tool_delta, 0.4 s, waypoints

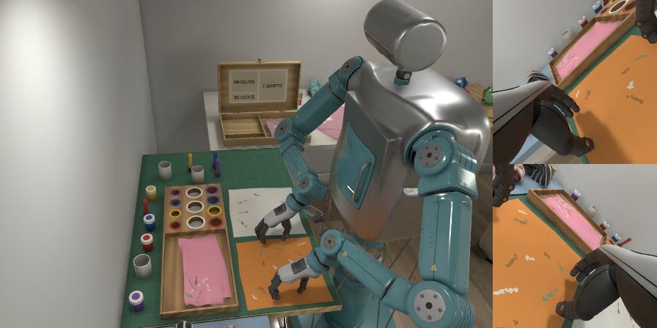R 125 901 831, 0 100 0, -99 0 -15, 50, tips 15 14 124, 21 79 125, 4 79 125. L 155 900 634, 0 100 0, 99 0 15, 51, tips 15 -14 125, 21 -79 126, 4 -80 126. Base. Camera 1696, 2 59 81, 100 -4 0

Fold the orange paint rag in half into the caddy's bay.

R499500520500500500501t500500500i500500500m500500500 L500499520500500500501t500500500i500500500m500500500
